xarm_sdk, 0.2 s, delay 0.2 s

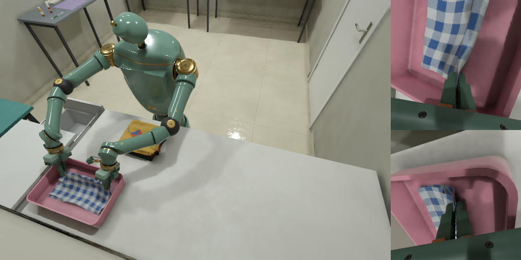R 720 -196 53, 45 17 -88, -88 -6 -46, 4. L 702 64 55, 47 -10 -88, -88 -5 -46, 4. Base. Camera 895 631 964, -57 -26 -78, -37 93 -3
right.set_servo_cartesian([719.7, -196.4, 53.4, -152.2, 7.3, -82.3])
right.set_gripper_position(34)
left.set_servo_cartesian([701.9, 64.2, 55.3, -152.1, -6.5, -90.3])
left.set_gripper_position(29)
base.move(0.0, 0.0, 0.0)

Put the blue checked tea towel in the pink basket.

right.set_servo_cartesian([708.0, -197.6, 40.1, -158.0, 7.8, -83.1])
right.set_gripper_position(0)
left.set_servo_cartesian([690.1, 62.9, 43.1, -158.0, -6.9, -89.6])
left.set_gripper_position(0)
base.move(0.0, -0.1, 0.0)
